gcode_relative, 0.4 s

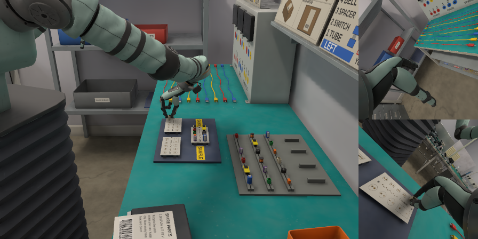R 473 -293 37, -3 4 -100, -33 94 4, 1, tips 13 30 105, 14 49 106, 5 37 58. L 554 82 256, 0 0 -100, -100 0 0, 81, tips 13 10 103, 18 -89 104, 3 -89 105. Base. Camera -493 -743 511, 84 35 -42, 38 -92 -2

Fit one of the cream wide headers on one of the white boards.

T1 G91 G1 X-0.4 Y-0.2 Z-2.6 A0.0 B0.0 C0.0 S0.5
